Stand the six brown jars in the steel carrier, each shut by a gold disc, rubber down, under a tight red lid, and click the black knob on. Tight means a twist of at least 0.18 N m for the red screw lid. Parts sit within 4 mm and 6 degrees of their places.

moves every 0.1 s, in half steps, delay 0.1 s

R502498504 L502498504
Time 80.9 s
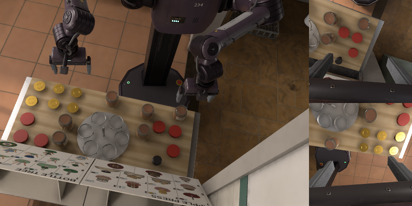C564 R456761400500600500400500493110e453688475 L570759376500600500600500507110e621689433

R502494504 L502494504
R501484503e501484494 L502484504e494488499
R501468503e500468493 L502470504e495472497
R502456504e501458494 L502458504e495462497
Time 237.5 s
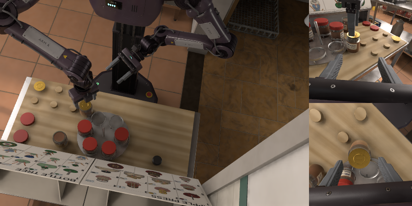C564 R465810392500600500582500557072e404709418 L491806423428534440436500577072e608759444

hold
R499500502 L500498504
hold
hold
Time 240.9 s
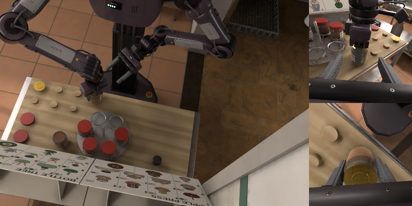C564 R473827408500600500582500557057e409721416 L491806424428534440436500577072e608760444

R499498502
hold
R499500502500500500518
hold
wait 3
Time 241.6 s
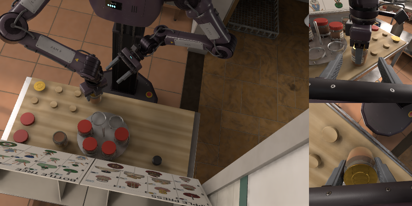C564 R473827409500600501582500557057e409722416 L491806424428534440436500577072e608760444

hold
R499492502 L497502501
R501462503e497476498 L485514491
R499430502e489454498 L472526480
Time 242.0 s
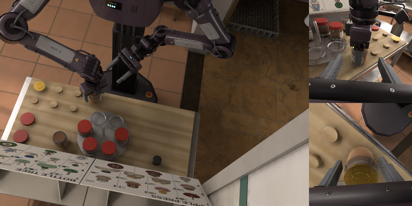C564 R472827409500600501582500557075e409721416 L491806424428534440436500577072e608761444

R494414499 L466534474
R486412496 L466536474
R467414489500498500500 L467534477
R448424482500496500500e456436534 L470528479
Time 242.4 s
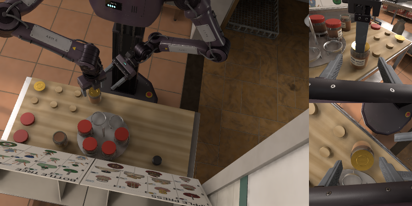C564 R471810408500600500582500557075e405711417 L484813418428534440436500577072e602765442

R429446475e459436540 L481516488
R416472469502498501500e452460548 L493504496
R411496466500498500500e452488550
R411514466500496500500e461506544
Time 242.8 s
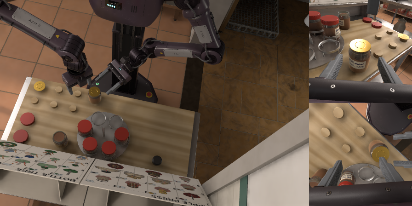C564 R457798402500600500581500559075e394699426 L480817415428534440436500577072e598767441

R412528467e467520538
R415536466499498502500
R417544467499498502500
R418546468500496500500
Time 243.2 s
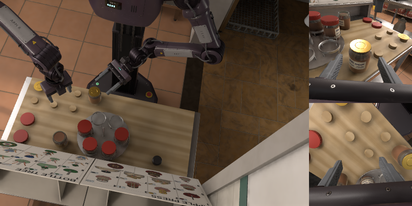C564 R437804394500600500580500560075e386702435 L480817415428534440436500577072e598767441

R420548469
R423550469497498501500
R424552471499498502500
R423550469499498502500
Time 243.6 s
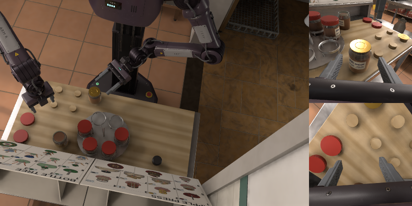C564 R419815386500600501578499562075e384706438 L480817415428534440436500577072e598767441

R429542470
R437534477500498500500
R463518487
R490504496497498501500
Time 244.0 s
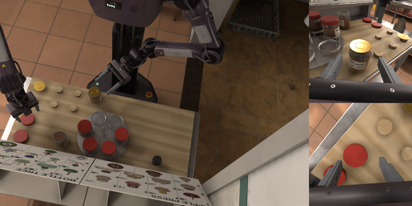C564 R403825380500600501577499563075e385711436 L480817415428534440436500577072e598767441

hold
hold
hold
hold
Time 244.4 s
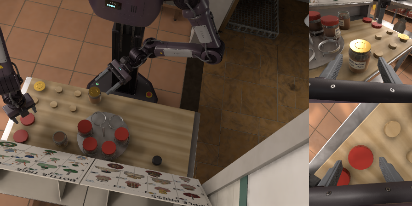C564 R402825379500600500577500564075e385711436 L480817415428534440436500577072e598767441

hold
R504498500
hold
hold
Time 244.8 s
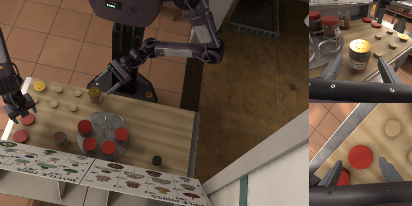C564 R402826379500600500577500564075e385711436 L480817415428534440436500577072e598767441

hold
R503512502 L487518490
R503528502 L473536479e467516484
R501530503 L468536476
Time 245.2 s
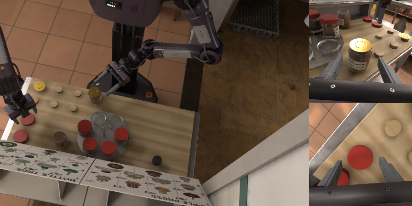C564 R402828379500600500577500564075e385712436 L478820413428534440436500577072e597768441

R500522500 L472528478
R502516504 L480520483
R503514502 L487514490
R503508502 L493506496
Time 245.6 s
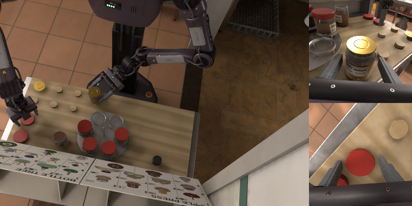C564 R402833379500600500577500564075e387715434 L472826408428534440436500577072e590771438

L500500500
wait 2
R501498503500500500471 L502498501498500499472
hold
L502500501500500500500
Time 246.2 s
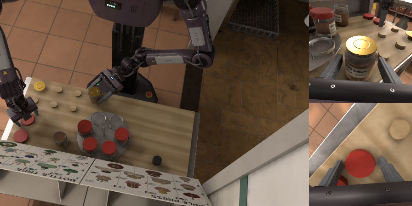C564 R402834379500600500577500564075e387715434 L471826408428534440436500577072e589772438

hold
hold
hold
R506494501
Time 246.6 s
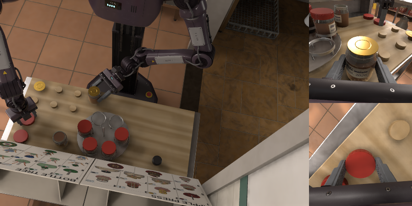C564 R402834379500600500577500564058e387715434 L471826407428534440436500577057e588772438

R519474507500488500500e499480497
R535456515500474500500e494472501
R559452527500458500500e490480513
R579458535500446500500e495486504
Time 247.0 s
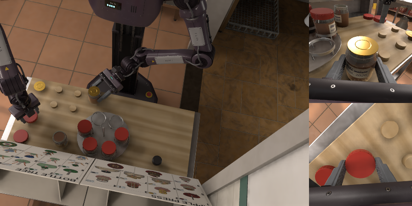C564 R407828381500600500568500574058e386712435 L471826407428534440436500577057e589772438

R588464536502440501500e505484492
R590466537502436501500e512482481
R590468537500438500500
R591472540500438500500
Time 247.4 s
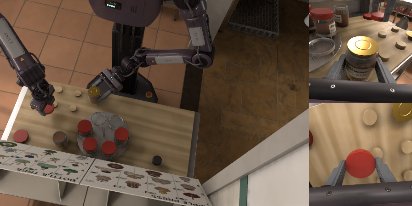C564 R426820389499600500527500596058e386708435 L471826407428534440436500577057e589772438

R592472538500438500500
R592472538501438498500
R590474537500438500500
R592476538500438500500
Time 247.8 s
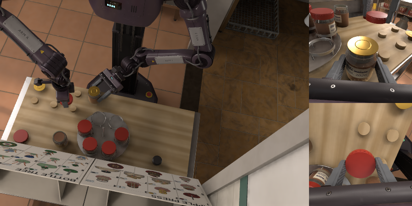C564 R446814397500600500480500598058e391704429 L471826408428534440436500577057e588772438

R593480539502438501500
R592482538500440500500e561488451
R586488537500444500500e561490455
R573494534500452500500e559496461
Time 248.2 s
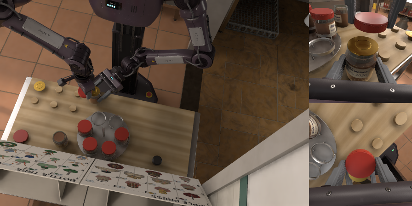C564 R465810406500600499438500578058e403702419 L471826407428534440436500577057e588772438

R544498520501472498500
R515498507501490498500
L501500503
hold
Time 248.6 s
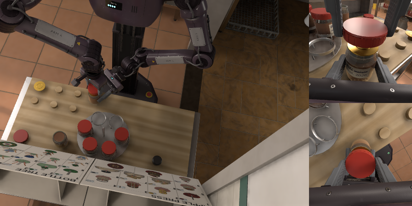C564 R473810409500600500424500566058e411701414 L472826407428534440436500577057e588772438

hold
hold
R500514500
R500530500
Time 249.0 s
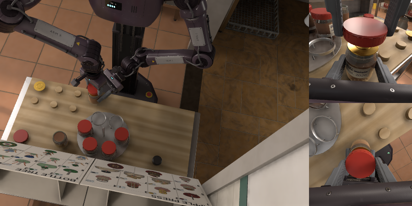C564 R473810409500600500425500566058e411701414 L472826407428534440436500577057e589772438

R499534502
R499528502499508502500
R501514503499548502500
R501506503500590500500
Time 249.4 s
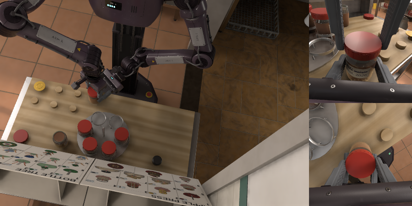C564 R473816409499600500430500571058e412706413 L472826407428534440436500577057e589772438

R501506503501610498500
R501506503500614500500
R501506503500614500500
R501506503500614500500
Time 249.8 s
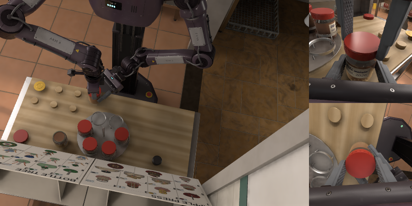C564 R473816409499600500503500600058e409712414 L472826407428534440436500577057e589772438

R501506503500614500500e492528509
R502506504500614500500
R502506504500616500500
R502506501500616500500
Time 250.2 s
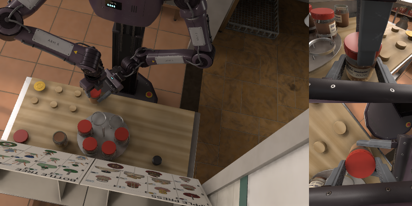C564 R473816409500600500577500563058e407717416 L472826407428534440436500577057e589772438

R502506501500614500500e498512503
R502506501500614500500e501498498
R502506501500614500500
R502506501500614500500e501510503
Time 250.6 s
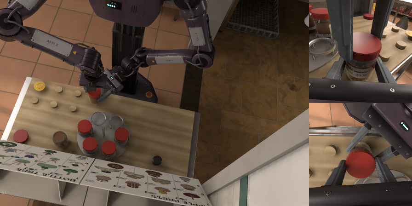C564 R473817409500600501598500483058e406720418 L472826407428534440436500577057e589772438

R502506501500614500500e503502499
R502506501500614500500
R502506501500614500500e503502499
R502506501500616500500e501498498
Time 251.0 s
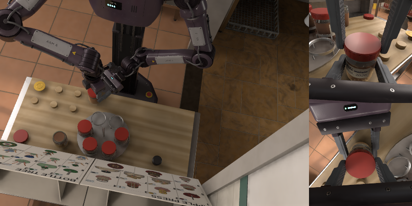C564 R473817409500600500551500414058e405722418 L472826407428534439436500577057e589772438

R502506501500616500500e503502499
R501506503500614500500e503502499
R501506503500614500500
R501506503500614500500e503504499
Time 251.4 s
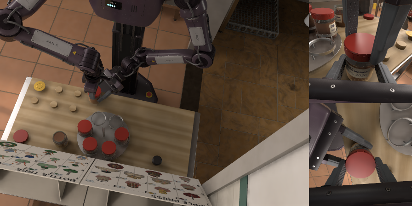C564 R473817409500600500469500405058e405721418 L472826407428534439436500577057e588772438

R501506503500614500500e502496497
R501506503500608500500
R501506503500568500500
hold
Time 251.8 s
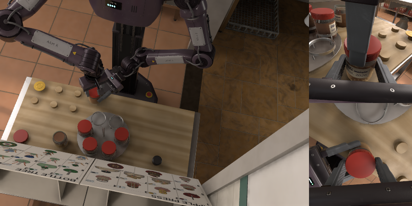C564 R473817409500600499410500456058e405722418 L472826407428534439436500577057e588772438

R501506503500504500500
R501506503500502500500
hold
R501506503500500500514
R501506503500500500510
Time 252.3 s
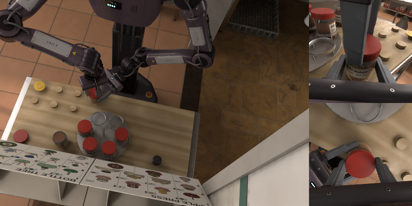C564 R473817409500600499409500460058e405723419 L472826407428534439436500577057e588772438

hold
hold
R502500501500492500500
R501498503500454500500
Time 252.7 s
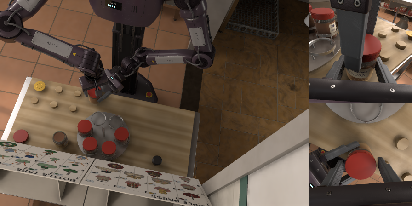C564 R473818409500600500409500459068e405723419 L472826408428534440436500577057e588772438

R501498503500410500500e503480492
R501498503500390500500
R501496503500386500500e506472490
R501498503500388500500
